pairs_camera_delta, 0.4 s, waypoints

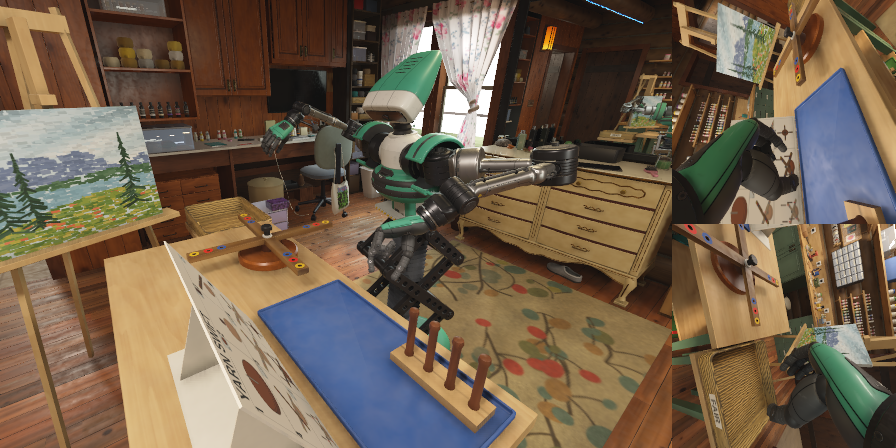R -268 -311 1395, -47 72 50, -38 35 -86, 53, tips 15 13 124, 21 80 126, 4 81 125, -12 81 122, -27 83 109. L 104 101 703, -32 94 -8, 88 26 -40, 23, tips 15 -20 125, 15 -73 125, 6 -44 74, -10 -40 66, -22 -39 60. Base. Camera 536, 1 -92 -39

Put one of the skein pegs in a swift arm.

R: position x=+0 y=+0 z=+0 grip=+1 thumb thumb_x=+0 thumb_y=+0 thumb_z=-1 middle middle_x=+0 middle_y=+0 middle_z=+0 ring ring_x=+0 ring_y=+0 ring_z=+0 little little_x=+0 little_y=-1 little_z=+0 | L: position x=+67 y=+22 z=-48 rotation rx=-2.9 ry=+5.5 rz=-0.8 grip=-1 thumb thumb_x=+0 thumb_y=+0 thumb_z=+0 index index_x=+0 index_y=+1 index_z=+0 middle middle_x=-1 middle_y=+0 middle_z=+0 ring ring_x=+0 ring_y=+0 ring_z=+0 little little_x=+0 little_y=+0 little_z=+0 | base forward=+0 left=+0 turn_left=+0.0
